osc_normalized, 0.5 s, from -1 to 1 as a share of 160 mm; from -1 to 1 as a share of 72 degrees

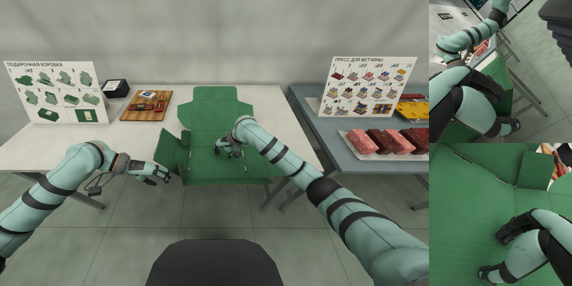R 504 -41 819, -7 -13 -99, 50 85 -15, 45, tips 12 11 105, 17 68 106, 3 67 105. L 345 183 893, -6 -28 -96, -16 95 -27, 33, tips 13 -17 104, 18 -62 106, 4 -64 106. Base. Head 0 43. Camera 144 1 1347, 63 0 -78, 0 -100 0

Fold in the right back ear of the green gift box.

[0.003, -0.003, -0.002, 0.000, 0.000, 0.000, -0.19, 0.000, 0.000, 0.000, 0.003, -0.010, -0.002, 0.000, 0.000, 0.000, 0.361, -0.562, 0.046, 0.269, 0.032, 0.161, -0.08, -0.001, 0.046, 0.000, 0.000, -0.041, 0.000, 0.001, -0.039, 0.000, 0.000, 0.000, 0.000, 0.000, 0.000]
